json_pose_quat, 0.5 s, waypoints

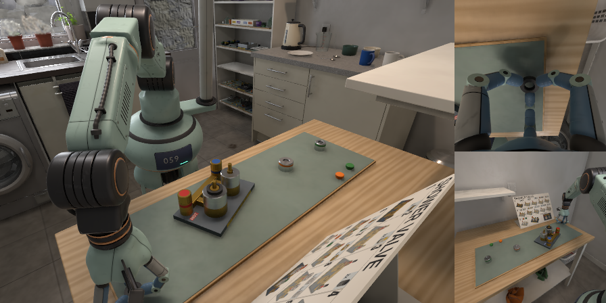R 585 -236 23, 0 0 -100, -39 -92 0, 24, tips 0 -21 131, 17 9 131, -18 10 132. Base. Camera 901 -203 469, -77 39 -51, 46 89 -2
{"arm": {"position": [0.585, -0.236, 0.023], "rotation": [0.002, -0.980, 0.200, -0.002], "gripper": 0.024, "thumb": [0.000, -0.021, 0.131], "index": [0.017, 0.009, 0.131], "middle": [-0.018, 0.010, 0.132]}, "base": [0.000, 0.000, 0.000]}

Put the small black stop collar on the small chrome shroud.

{"arm": {"position": [0.501, -0.093, 0.107], "rotation": [0.001, -0.994, 0.112, 0.001], "gripper": 0.009, "thumb": [0.000, -0.016, 0.129], "index": [0.010, 0.005, 0.127], "middle": [-0.010, 0.006, 0.128]}}
